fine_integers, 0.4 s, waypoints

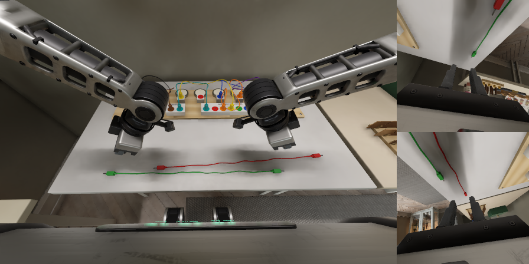R 316 -260 129, 2 -64 -77, 100 -3 6, 32. L 304 219 129, 0 63 -78, -100 -6 -5, 32. Base. Head -1 55. Camera 112 -1 465, 57 -1 -82, -1 -100 0
31646,-25999,12916,18537,17574,-6121,3171,30449,21909,12888,-18882,17460,6223,3170,0,0,0,-144,9605

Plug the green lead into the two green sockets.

25578,-27256,5061,17390,17705,-7204,3171,25738,29376,5084,-17691,17510,7364,3170,-1,3,-4,-144,9603
